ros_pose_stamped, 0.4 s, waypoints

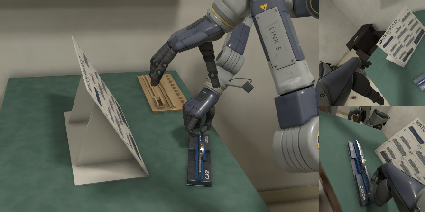R 416 4 36, 2 0 -100, 65 76 1, 2, tips 17 34 106, 18 60 108, 7 43 72, -10 40 64, -22 40 57. L 437 321 342, 0 0 -100, -100 0 0, 96, tips 15 12 123, 21 -106 124, 4 -106 125, -13 -107 122, -28 -104 102. Base. Camera 370 1132 676, 13 -89 -44, -99 -16 3
right_pose: {position: {x: 0.4161, y: 0.0040, z: 0.0358}, orientation: {x: 0.348, y: 0.938, z: 0.002, w: 0.012}}
right_gripper: {position: 0.0020}
right_thumb: {thumb_x: 0.0170, thumb_y: 0.0344, thumb_z: 0.1058}
right_index: {index_x: 0.0182, index_y: 0.0596, index_z: 0.1076}
right_middle: {middle_x: 0.0067, middle_y: 0.0431, middle_z: 0.0718}
right_ring: {ring_x: -0.0097, ring_y: 0.0402, ring_z: 0.0636}
right_little: {little_x: -0.0215, little_y: 0.0400, little_z: 0.0565}
left_pose: {position: {x: 0.4372, y: 0.3213, z: 0.3415}, orientation: {x: -0.707, y: 0.707, z: -0.001, w: 0.000}}
left_gripper: {position: 0.0960}
left_thumb: {thumb_x: 0.0150, thumb_y: 0.0120, thumb_z: 0.1231}
left_index: {index_x: 0.0211, index_y: -0.1057, index_z: 0.1242}
left_middle: {middle_x: 0.0040, middle_y: -0.1062, middle_z: 0.1253}
left_ring: {ring_x: -0.0125, ring_y: -0.1069, ring_z: 0.1215}
left_little: {little_x: -0.0281, little_y: -0.1044, little_z: 0.1022}
base: {forward: 0.0000, left: 0.0000, turn_left: 0.000}

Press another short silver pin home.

right_pose: {position: {x: 0.4200, y: 0.0092, z: 0.0442}, orientation: {x: 0.348, y: 0.938, z: 0.002, w: 0.012}}
right_gripper: {position: 0.0021}
right_thumb: {thumb_x: 0.0170, thumb_y: 0.0336, thumb_z: 0.1064}
right_index: {index_x: 0.0181, index_y: 0.0597, index_z: 0.1075}
right_middle: {middle_x: 0.0057, middle_y: 0.0440, middle_z: 0.0745}
right_ring: {ring_x: -0.0097, ring_y: 0.0399, ring_z: 0.0662}
right_little: {little_x: -0.0215, little_y: 0.0400, little_z: 0.0580}
left_pose: {position: {x: 0.4372, y: 0.3213, z: 0.3414}, orientation: {x: -0.707, y: 0.707, z: -0.001, w: 0.000}}
base: {forward: 0.0001, left: 0.0000, turn_left: 0.000}
